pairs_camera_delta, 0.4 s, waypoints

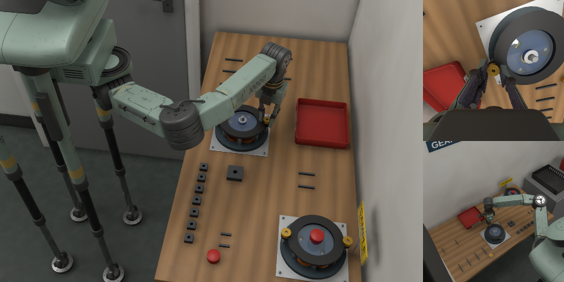R 180 -75 1460, 0 66 76, -90 -33 29, 24. Base. Camera 1140, 0 -65 -76

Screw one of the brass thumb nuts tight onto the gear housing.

position x=+0 y=+1 z=+0 rotation rx=-0.3 ry=+31.8 rz=+36.4 grip=-11 | base forward=+0 left=+0 turn_left=+0.0
